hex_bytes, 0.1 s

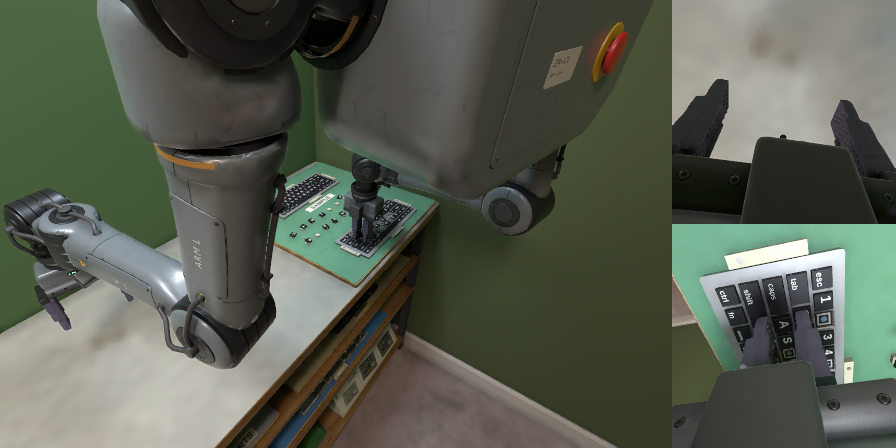R 73 567 742, 0 100 0, -80 0 59, 22. L -452 502 430, 0 100 0, 76 0 65, 94. Base. Camera 606, 0 58 81, 100 0 0

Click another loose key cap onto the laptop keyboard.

80083C7FF800800800C48800800800800800800000800800800
